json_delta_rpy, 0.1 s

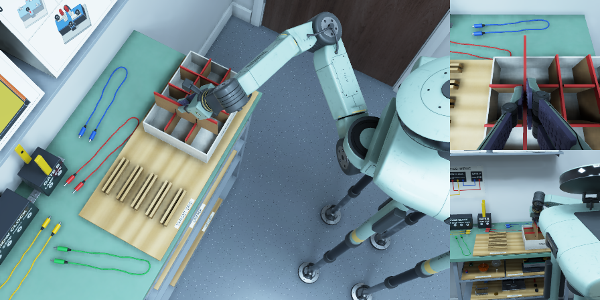R 744 80 152, 57 -4 -82, -7 -100 0, 3. Base. Camera 414 674 1489, 11 -36 -93, -91 -41 5

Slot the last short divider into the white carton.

{"arm": {"position": {"x": -0.4, "y": 0.0, "z": -2.5}, "grip": 0.00}}
